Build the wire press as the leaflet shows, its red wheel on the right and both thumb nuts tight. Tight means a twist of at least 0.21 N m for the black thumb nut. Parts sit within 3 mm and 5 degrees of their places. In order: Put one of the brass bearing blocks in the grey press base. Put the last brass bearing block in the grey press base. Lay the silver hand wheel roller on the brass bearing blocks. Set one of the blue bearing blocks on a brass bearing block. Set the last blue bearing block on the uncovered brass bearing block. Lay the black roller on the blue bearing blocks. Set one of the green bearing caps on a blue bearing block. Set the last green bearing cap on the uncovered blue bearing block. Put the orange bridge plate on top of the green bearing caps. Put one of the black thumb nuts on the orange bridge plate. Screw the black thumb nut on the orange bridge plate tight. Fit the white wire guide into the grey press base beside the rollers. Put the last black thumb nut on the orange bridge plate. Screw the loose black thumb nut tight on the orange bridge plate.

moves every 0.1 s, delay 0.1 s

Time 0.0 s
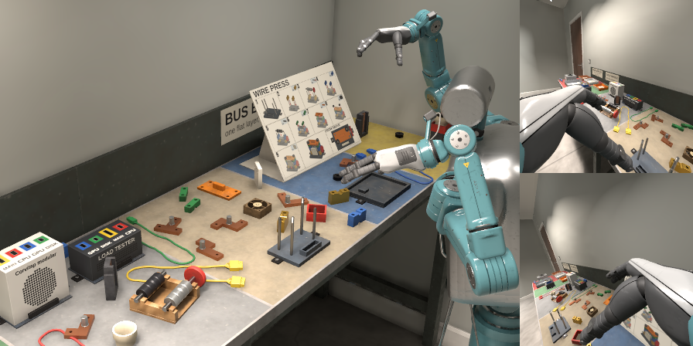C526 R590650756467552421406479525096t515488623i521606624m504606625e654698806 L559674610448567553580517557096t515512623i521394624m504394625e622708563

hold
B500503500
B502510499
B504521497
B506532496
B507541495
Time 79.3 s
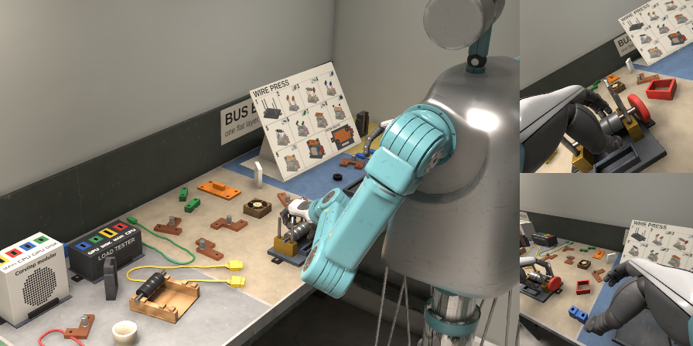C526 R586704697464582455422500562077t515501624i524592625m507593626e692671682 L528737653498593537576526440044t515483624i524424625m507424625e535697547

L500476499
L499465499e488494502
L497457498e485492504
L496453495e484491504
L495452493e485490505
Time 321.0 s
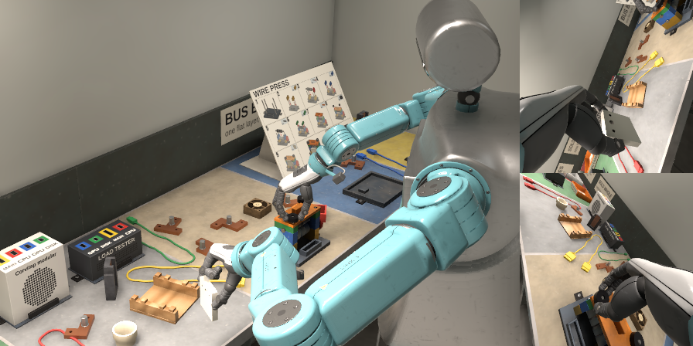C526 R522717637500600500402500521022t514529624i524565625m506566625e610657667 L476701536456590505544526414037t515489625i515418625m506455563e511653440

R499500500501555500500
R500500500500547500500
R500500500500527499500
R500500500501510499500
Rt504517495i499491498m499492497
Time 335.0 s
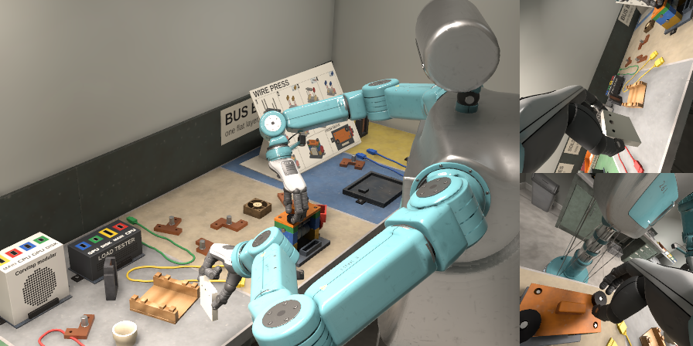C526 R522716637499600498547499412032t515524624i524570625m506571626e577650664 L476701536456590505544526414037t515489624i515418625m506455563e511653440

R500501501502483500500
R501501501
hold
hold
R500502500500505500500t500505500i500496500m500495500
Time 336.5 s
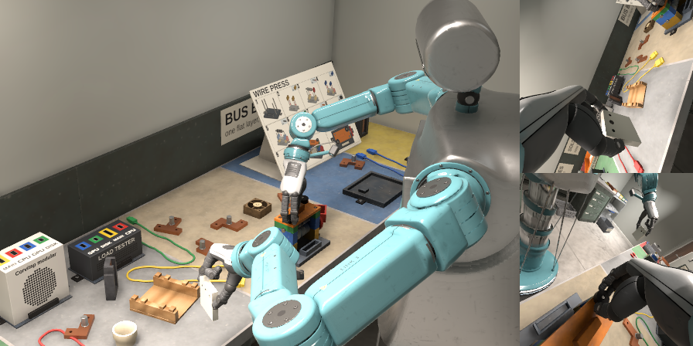C526 R522717637500600500456500410022t514529624i525565625m506566625e594647670 L476701536456590505544526414037t515489624i515418625m506455563e511653440

R501500500500540501500
R500501500500536500500
R500500499500534500500
R501500499499533500500
R500500499499534500500e509510498
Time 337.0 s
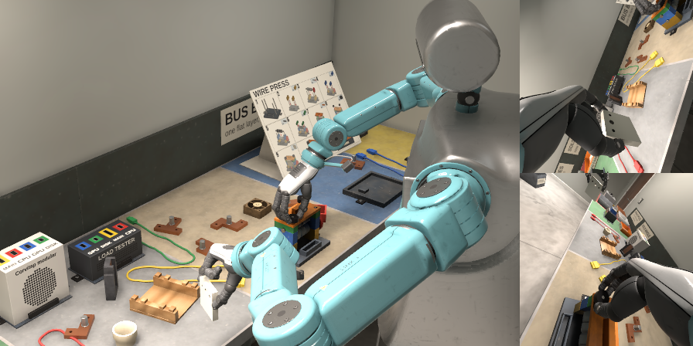C526 R522717637500600501409500459022t514529624i525565625m506566625e606643672 L476701536456590505544526414037t515489624i515418625m506455563e511653440

R500501499500537500500t504519494
R500501499500542500500
R500500500500547500500
R499500500500551500500
R499500500501553500500
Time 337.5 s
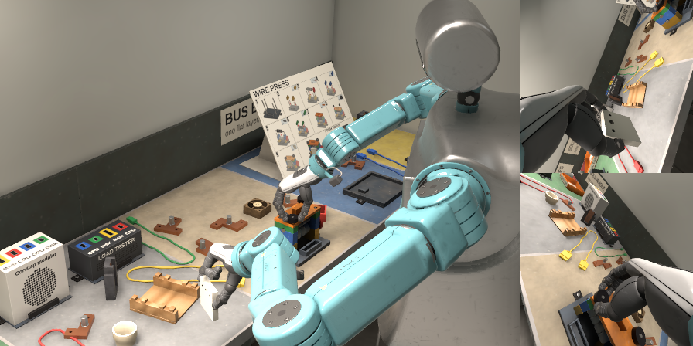C526 R522717637500600500404500530022t515529624i525565625m506566625e606650670 L476701536456590505544526414037t515489624i515418625m506455563e511653440

R499500500501555500500
R499500500501547500500
R499500500501527499500
R500500500
R500500500500502499500
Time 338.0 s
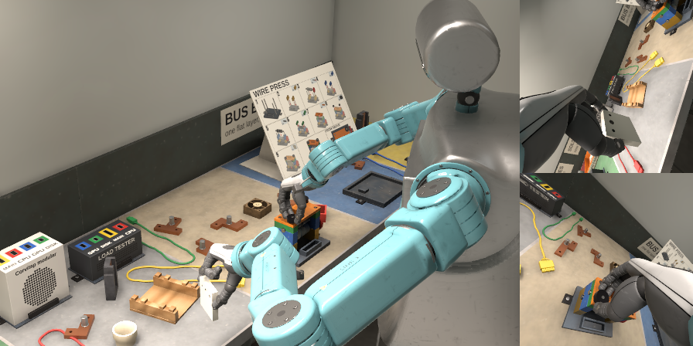C526 R522717637500600500447500585022t515529624i525565625m506565625e593665662 L476701536456590505544526414037t515489624i515418625m506455563e511653440

hold
R500500500500500500500t502516495i498492498m500492497
R500500500500497500500t501507498i499497499m500497499
R500500500500495500500t500499500i500501500m500501500
R500499500500490500500t500499500
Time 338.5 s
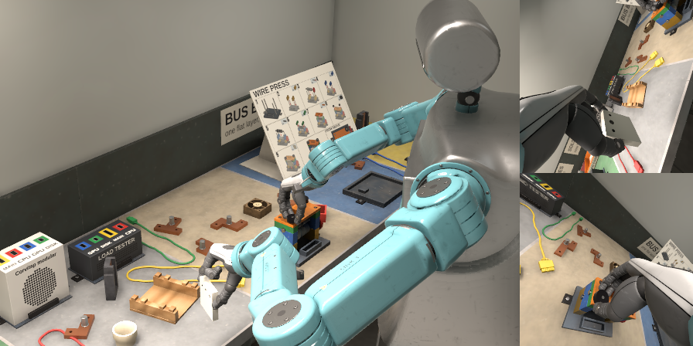C526 R522717637500600500445500584023t516528624i524565625m506566625e592665662 L476701536456590505544526414037t515489624i515418625m506455563e511653440

R500497500500483500500t500499500i500502500m500502500
R500497500500470500500t500498500i500502500m500502500e520476514
R501498500500456500500t500498500i500503500m500503500
R501498500500448500500t500498500
R501498501500446499500
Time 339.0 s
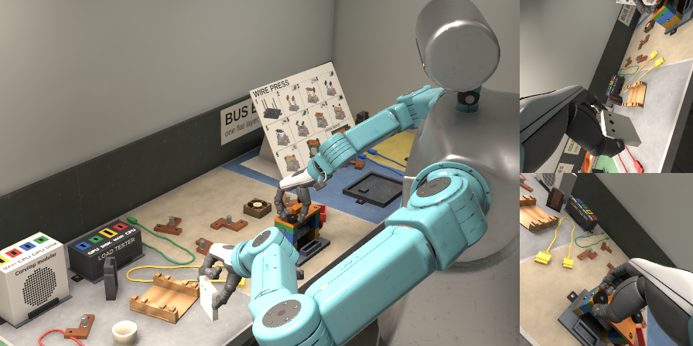C526 R522717637500600501411500546029t516525624i525569625m506569625e601656667 L476701536456590505544526414037t515489624i515418625m506455563e511653440

R501498501499451500500
R500498501499458500500
R500498501499462500500i499501500
R500498501499464500500
R500499502500465501500e491494501
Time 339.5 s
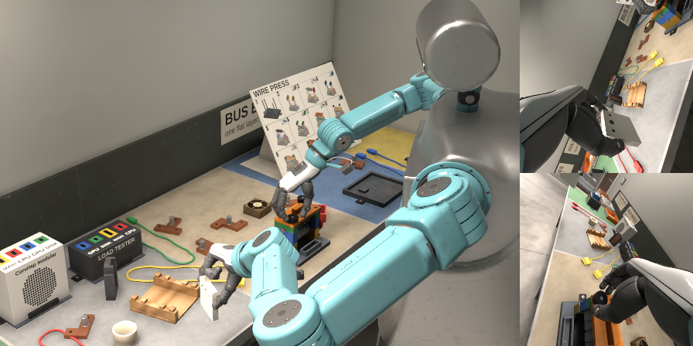C526 R523716637501600501405501469031t516524624i524570625m506570625e608645671 L476701536456590505544526414037t515489624i515418625m506455563e511653440

R499500501500464501500
R499500500500461500500
R500500499499456500500
R500499499499452500500
R500500499500448500500
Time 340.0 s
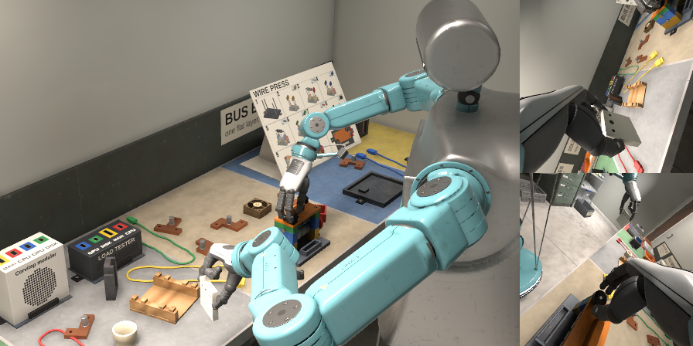C526 R522716638500600500448500415032t516524624i524570625m506570625e601646671 L476701536456590505544526414037t515489624i515418625m506455563e511653440

R499500500500446500500
R499501500500445500500e451509484
R500502500501445500500
R500502500501445500500e454498481 Lt499482498
R500502500501455500500
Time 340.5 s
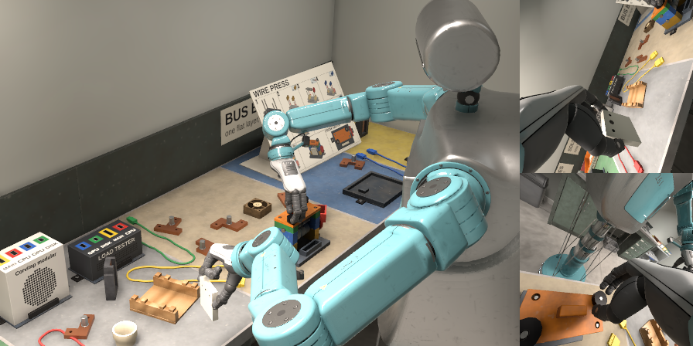C526 R522716637499600499540499408032t516524624i524570625m506570625e579652664 L476701536456590505544526414037t515489624i515418625m506455563e511653440

R499501501501475500500
hold
hold
hold
R500502499501504500500t499502500i500499500m500498500
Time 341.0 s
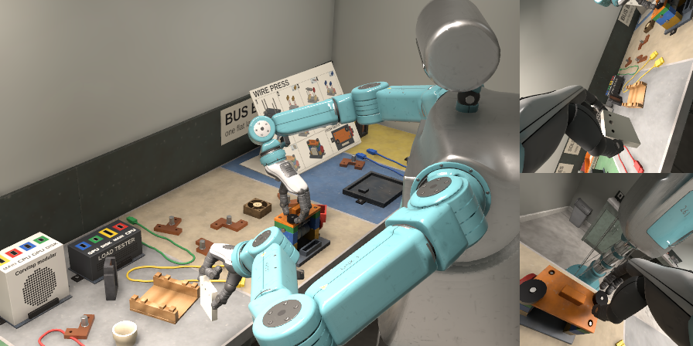C526 R522716638500600499566500425032t516524624i524570625m506570625e570651660 L476701536456590505544526414037t514489624i516418625m506455563e511653440

R500504499501509500500t499504500i500496500m500495500 Lt502482498
R501503500500515500500m500495500
R501502501500520500500t500504500i500496500m500495500
R501501501500533500500t501499500i500496500m500499500
R501501500500546500500t501501500i500501500m500499499e536496517
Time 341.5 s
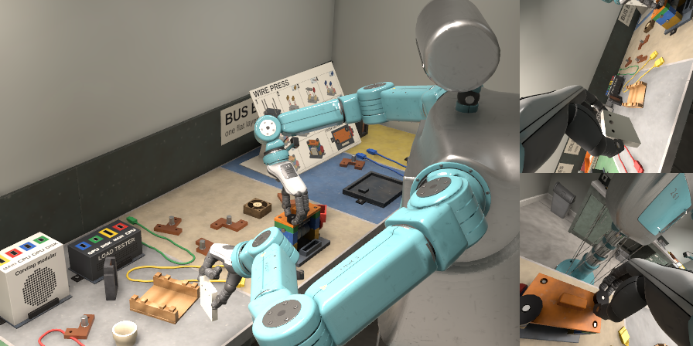C526 R522717637500600500546500411025t514527624i524567625m506566626e574652662 L476701536456590505544526414037t514489624i516418625m506455563e511653440

R501501501500553500500t502508498i500498499m500495498
R500500501499554500500t502516496i499494498m500492497
R500500500499554501500t502520494i499491498m500489496
R500500500500553501500
R500500500500547501500m499489496
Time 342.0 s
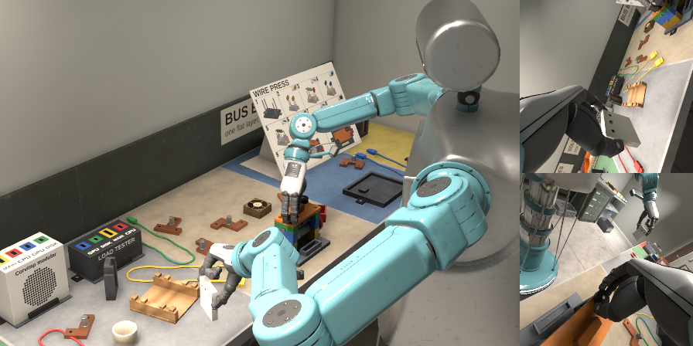C526 R522718637500600501456501410023t515528624i524566625m507566625e595649669 L476701536456590505544526414037t514489624i516418625m506455563e511653440

R500500500500541500500
R500500500500537500500
R500500500499535500500
R500500499499534501500
R500500499500534500500e509510498 Lt503481498
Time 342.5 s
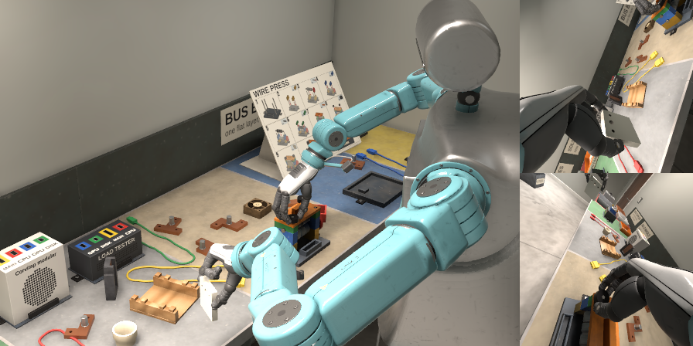C526 R522718637500600500409500460022t515529624i524566625m506566625e606644671 L476701536456590505544526414037t514489624i516418625m506455563e511653440

R500500500500538500500
R500500500500543500500
R499500500500547500500
R499500500500551500500
R499500500501554500500
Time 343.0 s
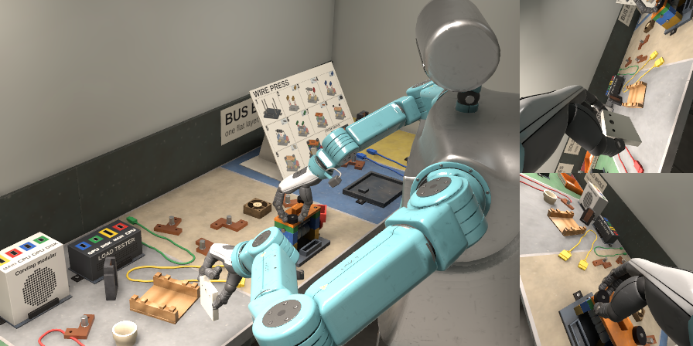C526 R522718637500600500405500531022t515529624i524565625m506566625e607652669 L476701536456590505544526414037t516489624i515418625m506455563e511653440

R499500500501555500500
R499500500501545500500
R500500500501525499500
Lt500482498
hold
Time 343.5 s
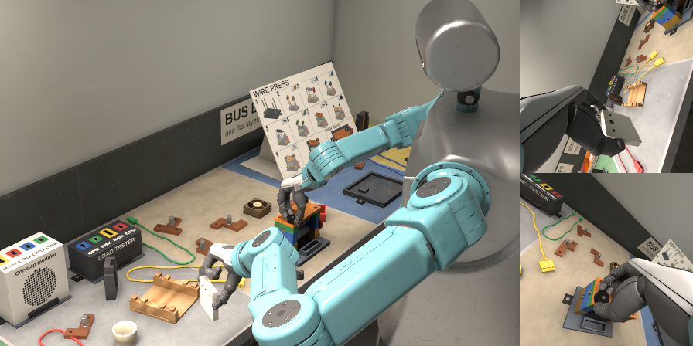C526 R522718637500600500447500585022t515528624i524565625m506566625e593667661 L476701536456590505544526414037t516489624i515418625m506455563e511653440

R500500501500500500500
hold
hold
R500500500500497500500t501515496i499493498m500492497
R500499500500494500500t500506499i499498499m500497499
R500498500500488500500t500499500i500501500m500501500
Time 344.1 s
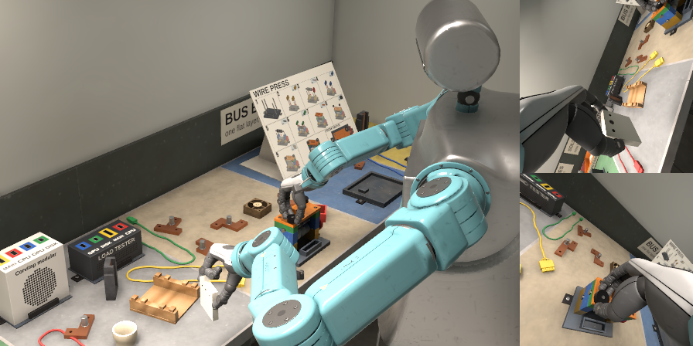C526 R522718637500600501445499584022t515528624i524565625m506566625e593667661 L476701536456590505544526414037t516489624i515418625m506455563e511653440

R500497500500481500500i500501500
R500497500500467500500t500499500i500502500m500502500
R501497500500454499500t500498500i500503500m500502500
R502498500500447499500i500503500m500503500
R501498501499446500500t499498500
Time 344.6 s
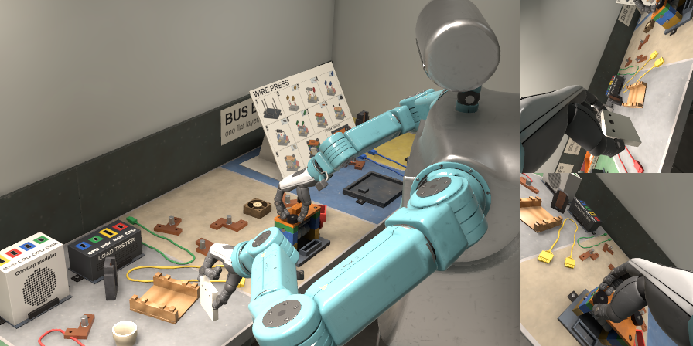C526 R522716637501600501409500543028t515525624i524568625m506568626e602658667 L476701536456590505544526414037t516489624i515418625m506455563e511653440

R501498501499452500500t500499500i500501500e513470509
R500498501499458500500t500499500
R500498501499462500500
R499499501499463501500
R500499501500463501500
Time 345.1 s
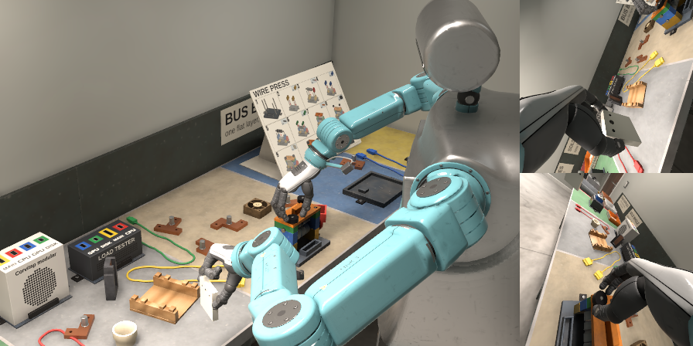C526 R523716637501600501406501465031t515524624i524570625m506570626e609645671 L476701536456590505544526414037t516489624i515418625m506455563e511653440

R500500500500462500500
R500500500500459500500
R499500499499454500500
R499499499499450500500
R500499499500447500500e457511490
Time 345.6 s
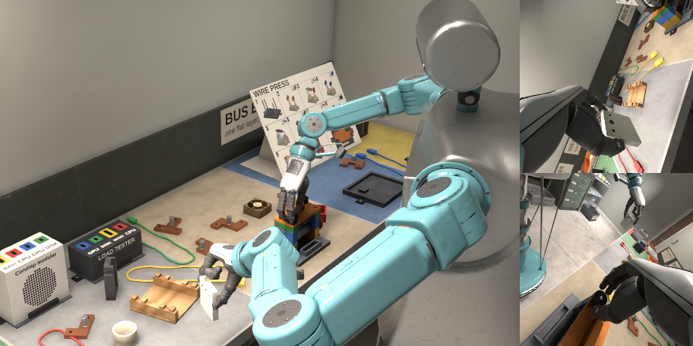C526 R522716637500600500454500411032t515524624i524570625m506570626e600648670 L476701536456590505544526414037t516489624i515418625m506455563e511653440

R500500500500445500500
R499502500500445500500
R499503500501445500500e452503480
R500502500501447500500
R500501501501463500500
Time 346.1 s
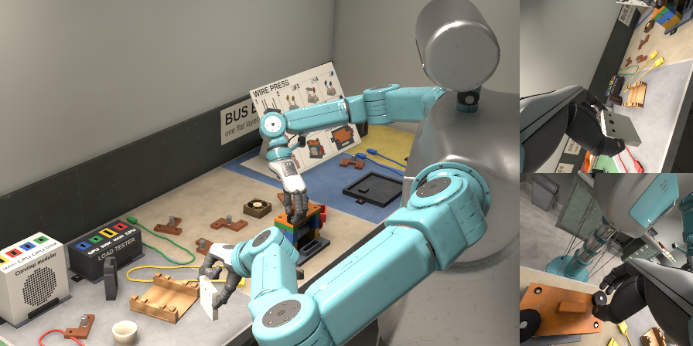C526 R522716637499600499547499412032t515524624i524570625m506570626e577653663 L476701536456590505544526414037t516489624i515418625m506455563e511653440

R500501501501483499500
Lt499482498
hold
hold
R500503500501505500500t500505500i500496500m500495500
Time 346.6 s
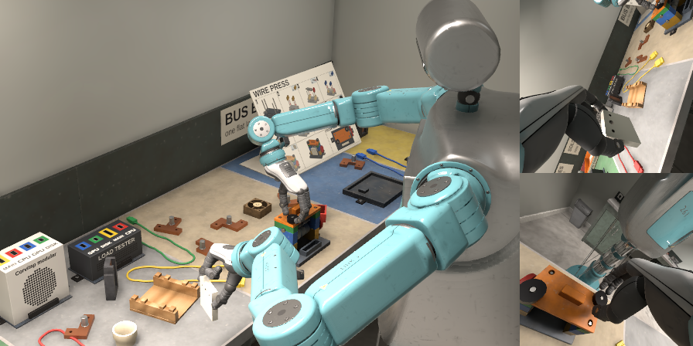C526 R522716637500600499567499425032t515524624i524570625m506570626e570653659 L476701536456590505544526414037t514489624i516418625m506455563e511653440

R501505500501510500500
R501504500500514500500t500505500i500495500m500494500e510499506
R500501500500519501500t500499500i500495500m500500499e514497509
R500501500500533500500t501504499i499499500m500498499
R500501500500546500500t502511497i499496499m500494498
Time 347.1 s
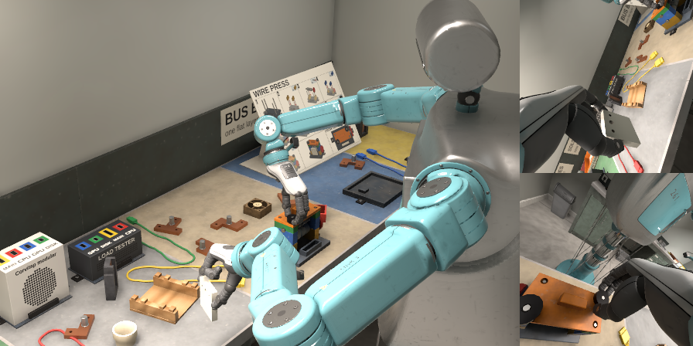C526 R522717637500600500546500411025t514526625i525565626m506567626e574653661 L476701536456590505544526414037t514489624i516418625m506455563e511653440

R501501501500553500500t503519495i498493498m500491497
R501501500500554501500t503520494i499491497m500490496e547490517 Lt502482498
R501500500500554501500
R501500500499553500500
R500501500499547500500
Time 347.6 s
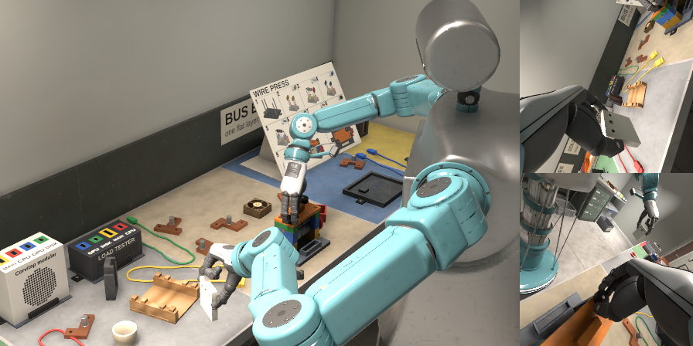C526 R522718637500600501456501410022t515529624i525565625m506566625e595649669 L476701536456590505544526414037t514489624i516418625m506455563e511653440

R500501500500541500500
R501500500500538500500
R501500499500536500500
R501501499500535500500e511505499
R500501499500536500500
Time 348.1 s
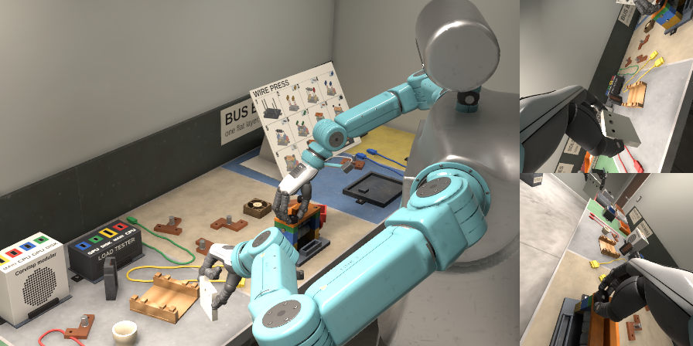C526 R522718637500600501408501461022t515529624i525565625m506566625e607645671 L476701536456590505544526414037t515489624i516418625m506455563e511653440

R500501499500540500500
R500501499500543500500
R499500499500547500500
R499500500500552500500
R499500500500555500500
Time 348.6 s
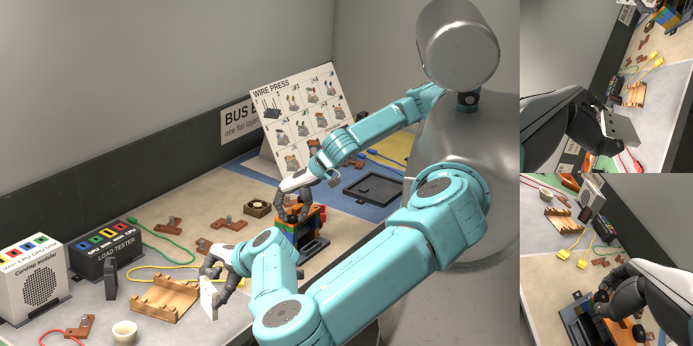C526 R522718637500600500406500534022t515529624i525565625m506566625e606652669 L476701536456590505544526414037t515489624i516418625m506455563e511653440

R499500500501555500500
R499500500501542500500
R500500500501521499500
hold
hold
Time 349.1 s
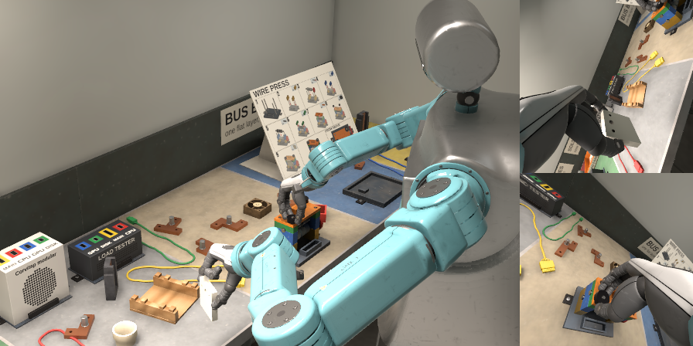C526 R522718637500600500447500585022t513528624i525564625m507566625e594668661 L476701536456590505544526414037t515489624i516418625m506455563e511653440

hold
hold
R500500501500498500500t504514497i498494499m499492498
R500500501500494500500t501504499i499498499m500498499
R501499501500489500500t500499500i500501500m500501500
R501498500500482500500i500502500m500502500
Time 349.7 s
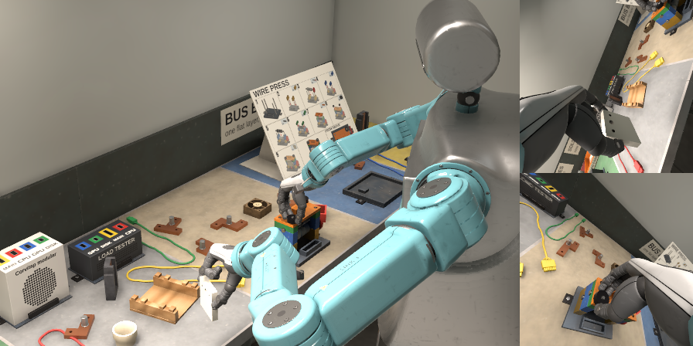C526 R522718637500600500442500581024t513527624i525565625m506566625e594667661 L476701536456590505544526414037t515489624i516418625m506455563e511653440

R501497500500468500500t500499500i500502500m500502500e521474516
R501497500500456500500t500498500i500502500m500503500
R501498500500449500500i500502500
R501498500499448500500t500498500
R500499500499453500500 Lt503481498
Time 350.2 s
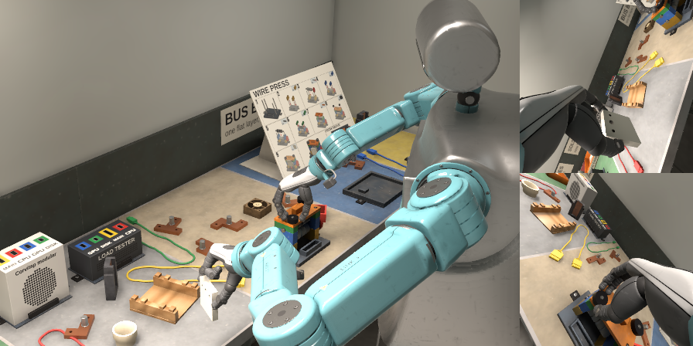C526 R522717637500600501404500527030t513525624i525568625m506570625e605655668 L476701536456590505544526414037t515489624i516418625m506455563e511653440

R500500501499458500500t501499500i500501500e505479505
R500501501499467500500
R499500501499482501500t502499500i499501500
Ri499501500
R500500500500499500500
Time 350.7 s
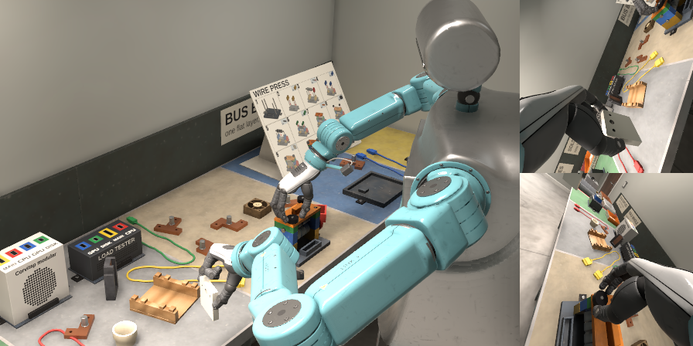C526 R522717637500600500404500472032t514523624i524569625m506570625e608646671 L476701536456590505544526414037t516489624i515418625m506455563e511653440

Lt500482498
hold
Rt500501500i500499500m500498500
R500501500500503500500t500505500i500496500m500495500
R500503500500508500500m500495500
R500504499500513500500t500504500i500496500m500495500
R500503499500518500500t500501500i500499500m500499500
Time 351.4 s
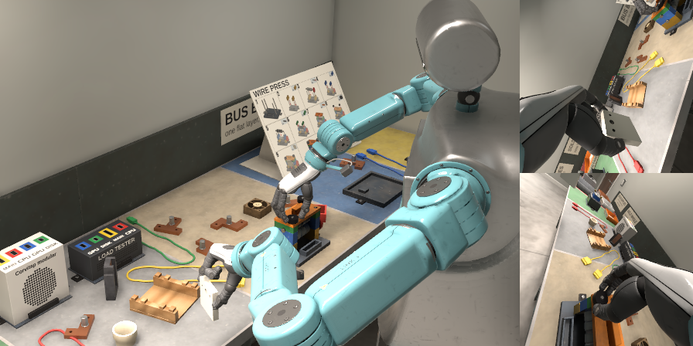C526 R522717637500600500403500476026t515526624i524567625m506567626e609646671 L476701536456590505544526414037t516489624i515418625m506455563e511653440

R501502499500529499500t501508498i499497499m500496498
R501501500500541499500t503516496i499494498m499493497
R500500500501549500500t503519495i499492498m499490496
R499500501501552501500m499489496e474530488
R499500501501552501500t505517495i499492498m500488496
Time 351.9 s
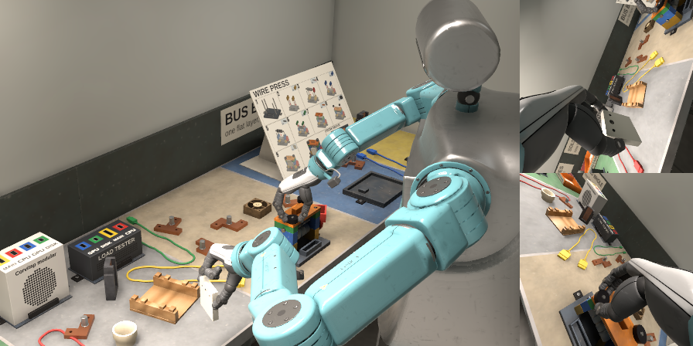C526 R522718637501600500406501533022t513529624i524565625m506567625e605654668 L476701536456590505544526414037t516489624i515418625m506455563e511653440

R499500501501550500500
R500500501500535500500t508518495i498493498 Lt499482498
R501499501500516500500
hold
Rt511518494
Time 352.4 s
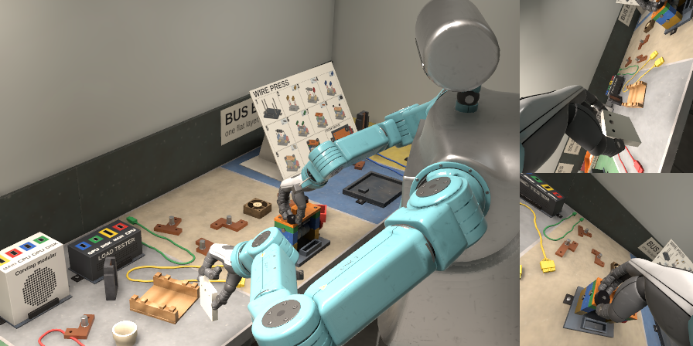C526 R522718636499600500447500585021t510529624i524563625m507567626e593667661 L476701536456590505544526414037t515489624i515418625m506455563e511653440

R501500501
R501500501501499499500t507511497i499496499m499492497
R501500501500497499500t501502500i500499500m500499500
R500499501500493499500t499499500i500501500m500501500
R501498501500487500500t500499500i500502500m500502500
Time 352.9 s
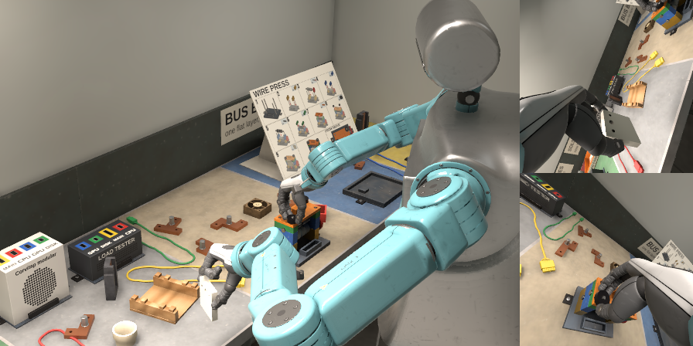C526 R522718637500600500445500584022t510528624i525564625m507567626e593666661 L476701536456590505544526414037t515489624i516418625m506455563e511653440

R501497500500479500500t500499500i500502500m500502500
R501497500500467500500t500498500i500503500m500503500
R501498500500458500500t500497500i500503500m500503500
R501499500500455500500i500502500
R501500500499461500500t502498500
